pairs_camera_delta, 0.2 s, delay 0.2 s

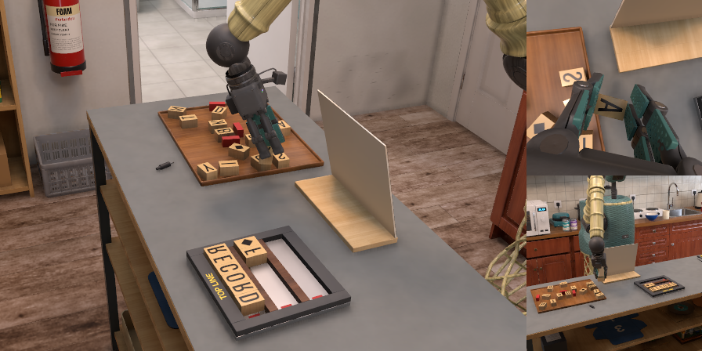R 16 -70 1415, 38 82 42, -7 48 -87, 41. Base. Camera 752, 4 -86 -51

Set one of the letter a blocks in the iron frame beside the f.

position x=-2 y=+62 z=-105 rotation rx=-3.4 ry=+18.6 rz=+11.2 grip=-10 | base forward=+0 left=+0 turn_left=+0.0
